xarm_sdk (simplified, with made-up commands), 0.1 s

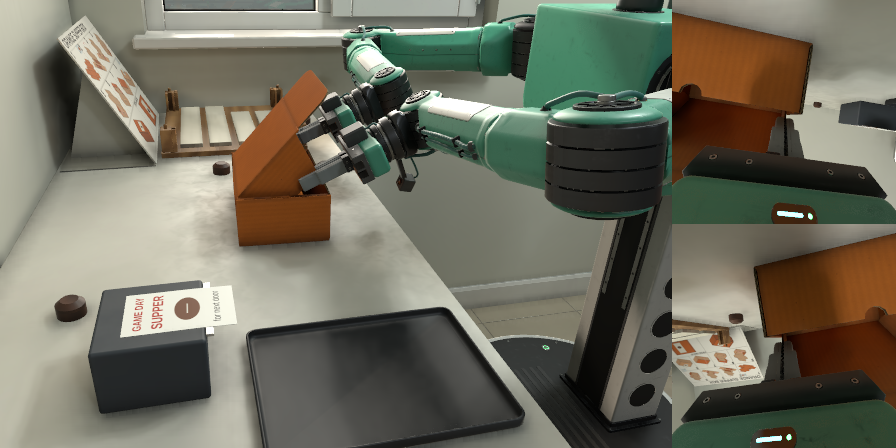R 629 -137 103, 90 -5 -42, 6 100 1, 2. L 639 64 101, 90 -4 -43, 4 100 -1, 2. Base. Camera 798 869 421, -22 -87 -43, -97 24 2
right.set_servo_cartesian([629.2, -136.9, 102.6, 179.1, 65.0, 175.6])
right.set_gripper_position(16)
left.set_servo_cartesian([638.9, 64.0, 101.0, -179.2, 64.4, 178.4])
left.set_gripper_position(16)
base.move(0.0, 0.0, 0.0)

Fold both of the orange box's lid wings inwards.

right.set_servo_cartesian([630.5, -137.0, 100.9, 181.4, 65.4, 177.6])
right.set_gripper_position(1)
left.set_servo_cartesian([638.5, 63.3, 99.4, -179.7, 64.4, 177.4])
left.set_gripper_position(0)
base.move(-0.1, 0.0, 0.0)
